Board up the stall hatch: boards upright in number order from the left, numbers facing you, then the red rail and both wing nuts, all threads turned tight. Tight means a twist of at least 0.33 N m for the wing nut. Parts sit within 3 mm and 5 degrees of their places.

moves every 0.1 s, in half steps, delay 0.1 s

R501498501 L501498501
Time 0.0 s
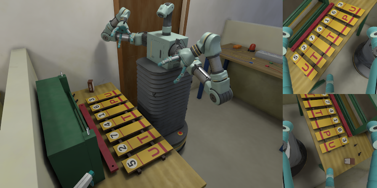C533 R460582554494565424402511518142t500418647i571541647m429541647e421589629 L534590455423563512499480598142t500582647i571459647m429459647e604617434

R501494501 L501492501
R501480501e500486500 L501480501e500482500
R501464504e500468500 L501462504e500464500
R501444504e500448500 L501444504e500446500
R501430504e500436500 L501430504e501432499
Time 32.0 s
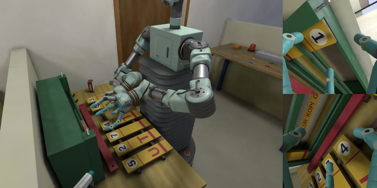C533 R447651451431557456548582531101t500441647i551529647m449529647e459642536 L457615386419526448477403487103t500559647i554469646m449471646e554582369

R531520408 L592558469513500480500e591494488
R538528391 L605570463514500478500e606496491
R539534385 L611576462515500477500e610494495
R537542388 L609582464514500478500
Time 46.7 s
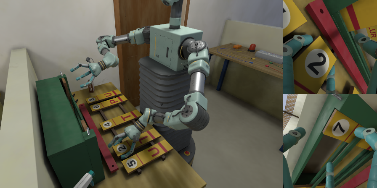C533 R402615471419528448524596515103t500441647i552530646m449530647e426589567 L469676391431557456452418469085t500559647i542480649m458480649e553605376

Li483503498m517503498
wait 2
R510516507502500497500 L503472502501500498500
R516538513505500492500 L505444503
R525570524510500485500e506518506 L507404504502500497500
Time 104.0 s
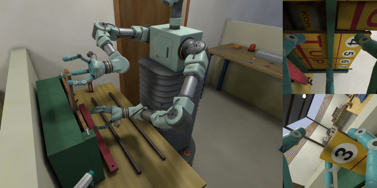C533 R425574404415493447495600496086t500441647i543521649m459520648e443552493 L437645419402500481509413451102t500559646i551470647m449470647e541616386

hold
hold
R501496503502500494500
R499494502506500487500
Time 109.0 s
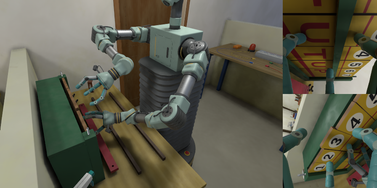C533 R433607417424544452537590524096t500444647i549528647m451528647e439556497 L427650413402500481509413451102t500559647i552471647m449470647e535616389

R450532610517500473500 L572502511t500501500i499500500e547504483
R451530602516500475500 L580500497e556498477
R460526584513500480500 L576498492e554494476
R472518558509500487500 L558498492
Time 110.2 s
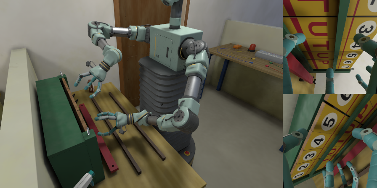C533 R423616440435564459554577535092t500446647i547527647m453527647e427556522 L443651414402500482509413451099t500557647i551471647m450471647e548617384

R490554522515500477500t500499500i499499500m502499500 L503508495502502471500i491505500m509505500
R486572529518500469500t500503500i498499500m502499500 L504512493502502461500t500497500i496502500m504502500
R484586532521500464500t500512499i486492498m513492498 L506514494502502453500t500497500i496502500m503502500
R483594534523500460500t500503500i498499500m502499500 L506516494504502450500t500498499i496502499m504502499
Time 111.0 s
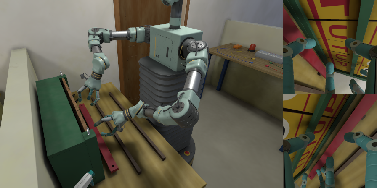C533 R419642449462589476575545548067t500458646i536520647m464521646e424566528 L445657411411542483472419449066t500542646i535480646m466480646e544603378

R485624531518500469500 L504518493503500447500t500502500
R487622527516500475500 L504518493503500447500
R490602522512500482500 L504518493503500447500
R495578516509500487500 L504518491502502449500
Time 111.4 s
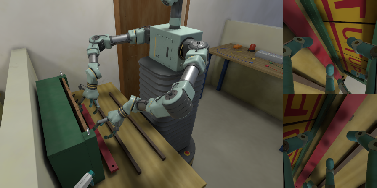C533 R417664454479597487582525552073t500456646i539522647m461522647e425581528 L445662410428568485447433448074t500545647i539478647m461478647e533587378

R498546511 L504518491502502449500
L504516491502500449500e427426536
L503516492502500449500e436450537
L503516492502500449500e447474534
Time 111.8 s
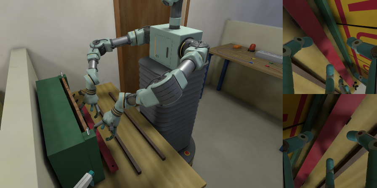C533 R416671456483598489582521553073t500456646i539522647m461522647e426585527 L446665408447583486432448448074t500545647i539477647m461478647e525577380

L503518492504500450500e447486537
L502518494504500450500e448500540
L502516497503500459500e454506537
L503510499504502469500e468518527
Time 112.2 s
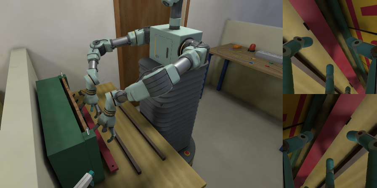C533 R416671456482598489582521553073t500456646i539522647m461522647e426585527 L447669406471595487421469447074t500545647i539477647m461478647e516573386

L506506502503502481500
L506502502
L503498502501500496500
hold
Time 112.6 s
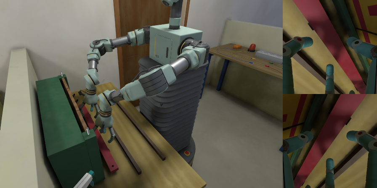C533 R416671456482598489582521553073t500456646i539522647m461522647e426585527 L447670407482598489417479448074t500545647i539477647m461478647e513574389

hold
hold
hold
hold
R503496499 L503498499
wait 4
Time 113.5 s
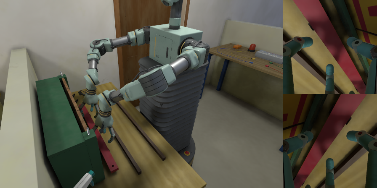C533 R416671455482598489582521553073t500456646i539522647m461522647e426585527 L447671406482598489418479447074t500545647i539477647m461478647e512574389

R500510500 L503510499
R498524499 L501524498
R498538499 L500538500
R498544496 L498544499
R498542499 L498542499
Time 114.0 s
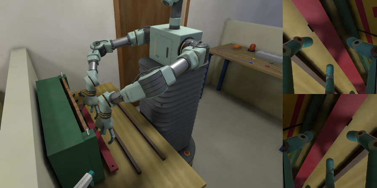C533 R416674455482598489582521553073t500456646i539522647m461522647e426587526 L447674406482598489417479447074t500545647i539477647m461478647e512577390

R498538499 L500536500
R500524500 L500524500
hold
hold
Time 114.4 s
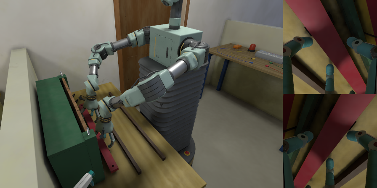C533 R415681455483598489582521553073t500456646i539522647m461522647e428592525 L447681406482598489418479447074t500545647i539477647m461478647e511583391

hold
hold
Rt500508500i492496500m507496500 Lt500491500i493504500m507504500
Rt500512500i489494500m510494500 Lt500488500i490506500m510506500
Rt500512500i489494500m511494500 Lt500488500i489506500m511506500
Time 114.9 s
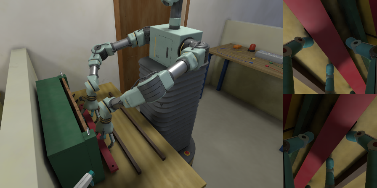C533 R415681455482598489582521553066t500460646i536520647m464521647e428593525 L447681406482598489418479447066t500540647i536479647m464479647e511583391

Rt500501500i498499499m502499499 Lt500499499i498501499m502501499
Rt500504498i493496497m506496497 Lt500496498i494504498m505503498
Rt500510496i486491494m513492495 Lt500490496i488508495m512508495
Rt500514495i483490493m516490494 Lt500486496i484510494m516510494
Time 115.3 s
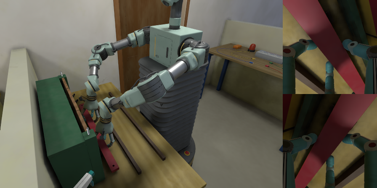C533 R415681455482598489582521553049t500465646i526517645m473517645e428593525 L447681406482598489418479447050t500535646i527483645m473483645e511583391

Rt500513496i487491495
Rt500517495i488490495m512490495 Lt500483495i487510495m513510495
Lt500482495
hold
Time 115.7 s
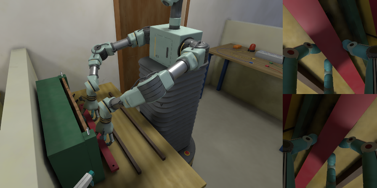C533 R415681455482598489582521553039t500466646i518516643m481516643e428593525 L447681406482598489418479447039t500534646i519484643m481485643e511583391

hold
hold
R507476504 L508476505
R512450508 L513450509
R518412512 L520412513
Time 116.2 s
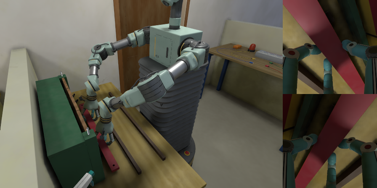C533 R416679455482598489582521553038t500466646i517516643m482516643e427591526 L447679406482598489417479448038t500534646i517484643m482484643e512581390

R523384515 L523386515
R522366514e486446515 L522366514e516402482
R518358512e485404516 L517358511e519398486
R510356507 L510354507e520398491
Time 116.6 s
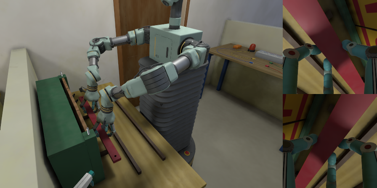C533 R419663457482598489582521553038t500466646i517516643m482516643e425583529 L450662408482598489418479447038t500534646i517484643m483484643e514571387

R505354503 L507356504e521402497
R503354502 L504354501
R503352502 L503354502
R503352502 L502352501
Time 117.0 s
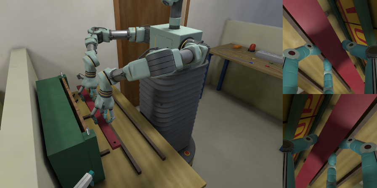C533 R419637457482598489582521553038t500466646i517516643m482516643e424562532 L451637408482598489418479447038t500534646i517484643m483484643e519550386

R502352501 L502354501
R497354498 L497354498
R488358492 L490358493
R468380479 L468380479e497450527
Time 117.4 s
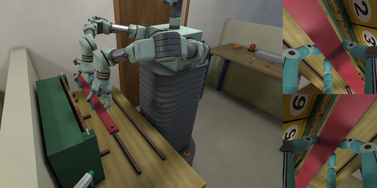C533 R419617457482598489582521553038t500466646i517516643m482516643e425551533 L450617408482598489418479447038t500534646i517484643m483484643e523540387

R446406465 L446406465
R426444452 L425444451
R413474446 L413474446
R420494450 L420494450
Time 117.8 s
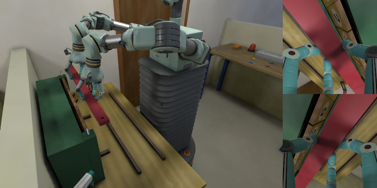C533 R410603451483598489582521553038t500466646i517516643m482516643e428543529 L442603402482598489418479447038t500534646i517484643m483484643e521533391

R435500460 L438502460
R463500476 L463500476
L483496489
hold
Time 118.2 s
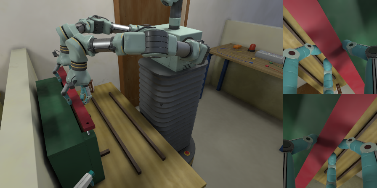C533 R400603445483598489582520553038t500466646i517516643m482516643e429547520 L431603396483598489417480447038t500534646i517484643m483484643e513539396

R502496501
hold
L502498501
hold
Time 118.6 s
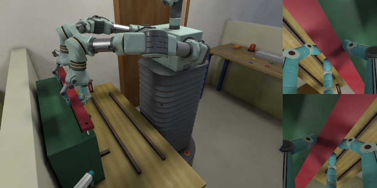C533 R400603445482598489582521553038t500466646i517516643m482516643e430548519 L431603396482598489417479447038t500534646i517484643m483484643e512540396

L503498502
R503502502 L503502502
R503508502 L502508501
R503516502 L502516501
R502520501 L502520501
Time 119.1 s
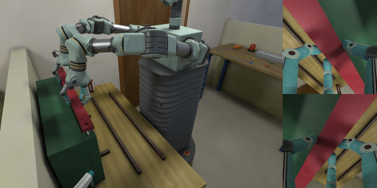C533 R400604445482598489582521553038t500466646i517516643m482516643e429548519 L431604396482598489418479447038t500534646i517484643m483484643e512540396

R502526501e498516492 L502526501e492516502
R502532501 L503532502
R502536501 L503536502
R503534502 L503534502
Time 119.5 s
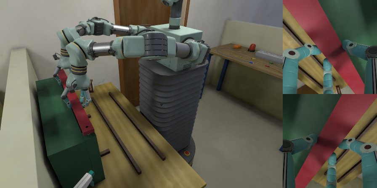C533 R400609445482598489582521553038t500466646i517516643m482516643e429551520 L431609396482598489418479447038t500534646i517484643m483484643e511543395

R503524502 L503522502
hold
L503502502
hold
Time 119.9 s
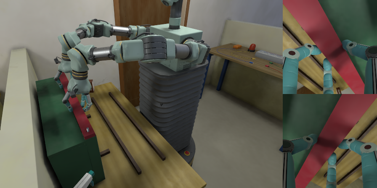C533 R400613445482598489582521553038t500466646i517516643m482516643e428552520 L431612396482598489418479447037t500534646i517484643m483484643e511544395

R502500501
hold
Rt500514496i495493497m505493497 Lt500485495i495507497m505507497
Rt500505499i504499501m496499501 Lt500494498i504501501m496501501
Rt500495500i515505503m486505503 Lt500505500i515495503m485495503
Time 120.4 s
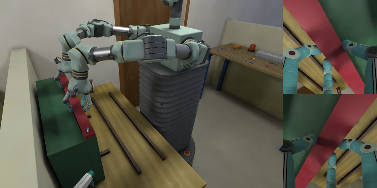C533 R400613445482598489582521553038t500466646i517516643m482516643e428552520 L431612396482598489418479447038t500534646i517484643m483484643e511544395

Rt500492501i518507504m482507504 Lt500508500i518493503m482493503
R502500501t500492501i519507503m482506503 Lt500508501i519494503m481494503
Ri511502501m490502501 Lt500505500i511498501m490498501
Rt500499500i504499500m497499500 Li504501500m496501500
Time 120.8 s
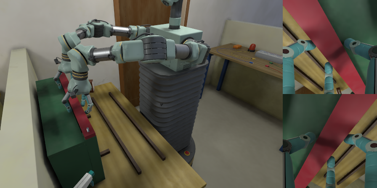C533 R400613444483598489582521553068t500458647i535523647m464523647e428553520 L431613396482598489417479447068t500542647i536477647m464478647e511544395

Lm500501500
R502486504i499499500 L502488501t500499500
R502470501 L502472501i499500500
R510458511 L514458504
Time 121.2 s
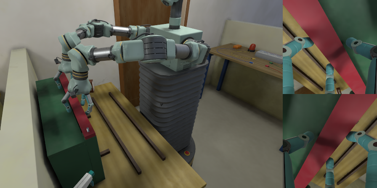C533 R400613445482598489582521553070t500457647i537522647m463521647e428553520 L431613396482598489418479447070t500543646i538479646m463479647e511544395

R524454525 L533452512
R545462548 L562460519
R562472569 L590472527e562458467
R575486582 L607486534e572458463
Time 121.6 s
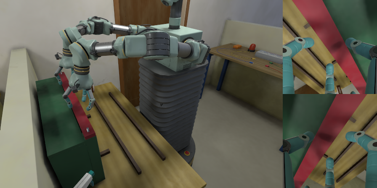C533 R403606449482598489582521553069t500457647i537521647m463521647e427547527 L436606397482598489418479448069t500542646i537479646m463479647e518538392

R579492587 L613492535
R562504581501502498500 L600508527
R530520567502504497500e493500555 L572530514501496498500
R497544563502508497500 L554564497501492498500
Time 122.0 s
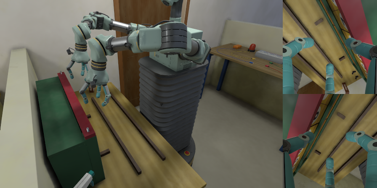C533 R414605460482598488582522553069t500457647i537521647m463521647e426544538 L451605402482598489418478448069t500542646i537478646m463479647e528533387

R471568567503510495500 L545594486501488498500
R457584577503512495500 L547618478500486500500
R452594585502514494500 L551628476500486500500e511568469
R453596591502514494500 L553630477500484500500
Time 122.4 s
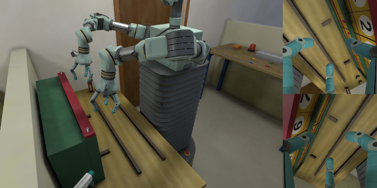C533 R411614471484598491585519549069t500457647i537521647m463521647e424548547 L459618400483598488421479443069t500542646i537479646m463479647e532538382

R453596591502516494500 L554630476500484500500
R453596591503516495500 L549618479500486500500
R449596589503514495500 L541596481500488500500
R449598589503514495500 L529566488
